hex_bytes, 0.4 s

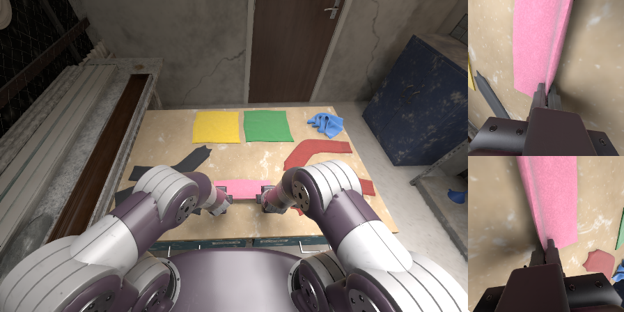R 127 753 373, 0 87 49, -1 -49 87, 8. L -52 756 372, 0 87 49, 0 49 -87, 8. Base. Head 0 52. Camera 1602, 0 79 62, 100 0 0

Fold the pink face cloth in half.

8017FD7FC7E780380086B8057FF80C800800800937800800800800800
